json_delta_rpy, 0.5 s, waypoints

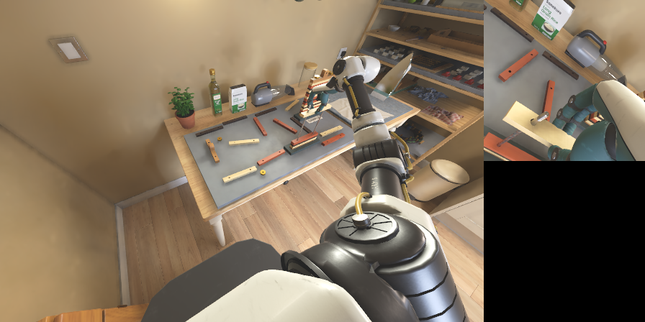R 480 -638 256, -2 0 -100, 100 -1 -2, 17, tips 15 29 124, 24 60 125, 7 61 125, -11 43 56, -22 42 51. Base. Head -29 49. Camera 79 -44 666, 55 -31 -78, -48 -88 2

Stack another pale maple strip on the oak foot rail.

{"arm": {"position": {"x": -2.3, "y": -0.9, "z": -93.5}, "rotation": {"roll": -0.3, "pitch": -1.7, "yaw": 0.0}, "grip": 0.03, "thumb": {"thumb_x": 2.7, "thumb_y": 20.3, "thumb_z": -6.1}, "index": {"index_x": -1.9, "index_y": -10.1, "index_z": -3.3}, "middle": {"middle_x": -1.3, "middle_y": -9.9, "middle_z": -4.1}, "ring": {"ring_x": -0.2, "ring_y": 0.3, "ring_z": -0.5}, "little": {"little_x": 0.7, "little_y": -0.9, "little_z": 0.9}}}
